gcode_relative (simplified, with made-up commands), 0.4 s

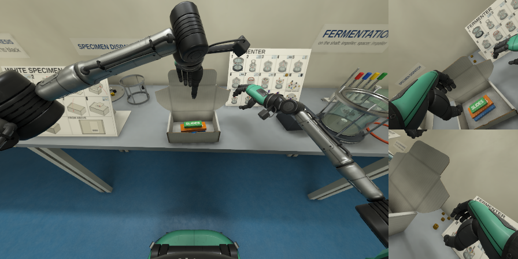R 650 -209 941, 53 33 -78, 67 40 63, 47, tips 15 16 124, 21 78 125, 4 78 125, -12 79 122, -27 80 109. L 537 1 1068, 16 2 -99, -99 -4 -16, 44, tips 15 -17 125, 21 -76 125, 4 -76 126, -12 -76 122, -28 -79 110. Base. Head 0 40. Camera 139 0 1295, 68 0 -73, 0 -100 0

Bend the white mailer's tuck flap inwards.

T1 G91 G1 X1.0 Y-0.8 Z-1.1 A0.0 B0.0 C0.0 S47.1
T2 G91 G1 X45.3 Y-2.7 Z66.2 A0.6 B-5.8 C-5.9 S44.2
